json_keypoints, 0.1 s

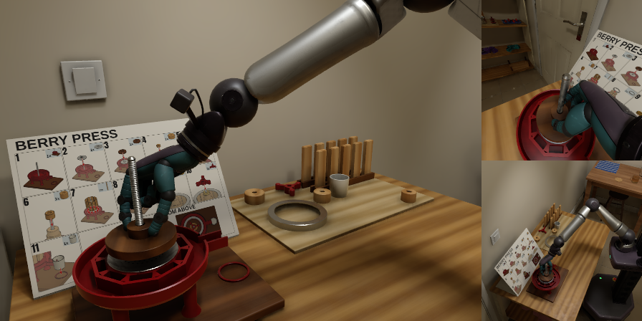R 621 279 162, -16 46 -87, 94 34 1, 20, tips 15 21 124, 15 68 125, 7 45 63, -10 43 56, -22 42 51. Base. Camera 187 526 402, 64 -71 -29, -75 -66 -3
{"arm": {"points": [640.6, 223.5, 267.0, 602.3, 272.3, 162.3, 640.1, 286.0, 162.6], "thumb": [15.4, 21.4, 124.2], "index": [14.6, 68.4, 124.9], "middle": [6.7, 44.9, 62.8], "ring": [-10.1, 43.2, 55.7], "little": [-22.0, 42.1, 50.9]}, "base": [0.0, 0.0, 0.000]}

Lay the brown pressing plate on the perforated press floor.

{"arm": {"points": [640.8, 223.1, 265.1, 609.6, 274.4, 160.5, 633.2, 283.0, 160.6], "thumb": [16.2, 38.9, 120.2], "index": [17.2, 51.6, 120.1], "middle": [6.7, 44.4, 63.1], "ring": [-10.2, 43.4, 55.5], "little": [-21.6, 42.1, 50.9]}, "base": [-0.1, -0.2, 0.000]}
